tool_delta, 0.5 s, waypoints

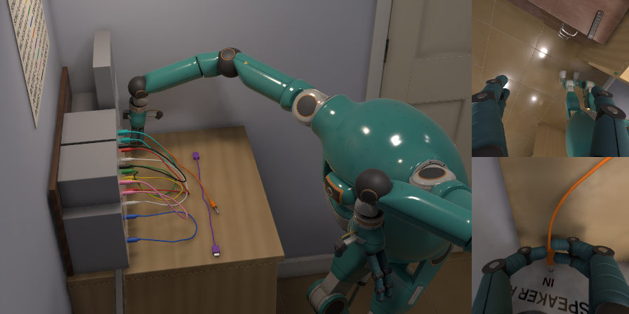R -356 1267 1882, -17 97 19, 19 22 -96, 5, tips 0 -12 129, 12 8 130, -12 11 131. L 258 1043 1027, 0 100 0, -53 0 85, 126, tips 0 75 145, 12 -74 147, -12 -74 147. Base. Camera 1305, -1 58 81, 100 1 0

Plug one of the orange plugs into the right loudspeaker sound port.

R484500503500499499495t500523482i500480487m500478486 L501501500500500500500 B500500500
